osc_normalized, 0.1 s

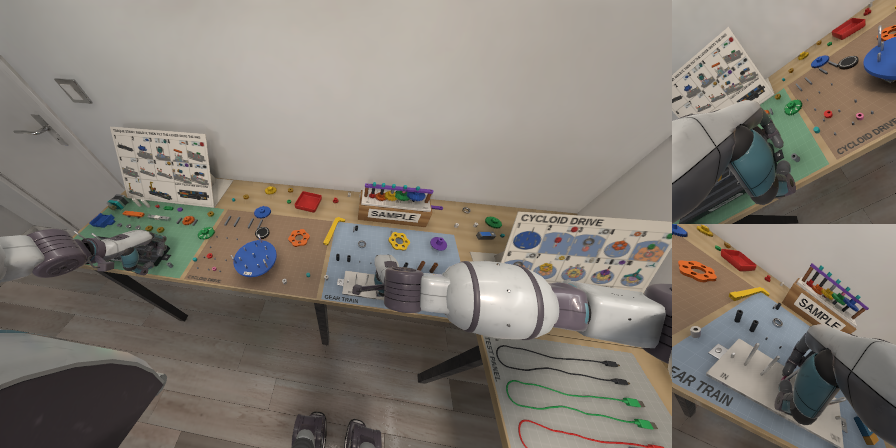R 464 -80 28, 0 0 -100, 100 1 0, 0, tips 24 43 133, 27 71 135, 9 56 78. L 417 658 64, 0 1 -100, -100 -1 0, 13, tips 24 -35 133, 26 -82 135, 8 -54 93. Base. Head 9 50. Camera 124 11 710, 64 10 -76, 15 -99 0

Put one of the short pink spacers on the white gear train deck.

[0.001, -0.002, -0.026, 0.000, 0.000, 0.000, 1.00, 0.000, 0.000, 0.000, 0.000, 0.000, 0.000, 0.000, 0.000, 0.000, 0.000, 0.000, 0.000, 0.000, 0.000, 0.000, 0.78, 0.000, 0.000, 0.000, 0.000, 0.000, 0.000, 0.000, 0.000, 0.000, 0.000, 0.000, 0.000, 0.000, 0.000]
